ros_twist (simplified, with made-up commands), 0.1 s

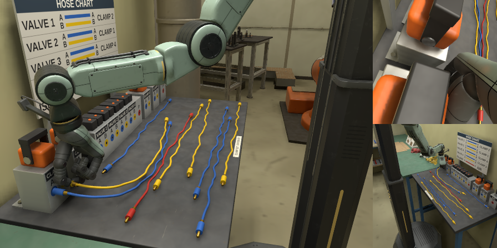R 556 337 43, 16 41 -90, -29 -85 -44, 0, tips 17 43 128, 24 68 131, 8 54 76, -14 52 67. Base. Camera 154 866 462, 19 -90 -39, -98 -21 0

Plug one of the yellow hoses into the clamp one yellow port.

twist: {linear: {x: 0.000, y: 0.000, z: 0.000}, angular: {x: 0.00, y: 0.00, z: 0.00}}
gripper: {position: 0.000}
thumb: {thumb_x: 0.000, thumb_y: 0.000, thumb_z: 0.000}
index: {index_x: -0.001, index_y: 0.011, index_z: 0.001}
middle: {middle_x: 0.000, middle_y: 0.000, middle_z: 0.000}
ring: {ring_x: 0.000, ring_y: 0.000, ring_z: 0.000}
cmd_vel: {linear: {x: 0.000, y: 0.000}, angular: {z: 0.00}}
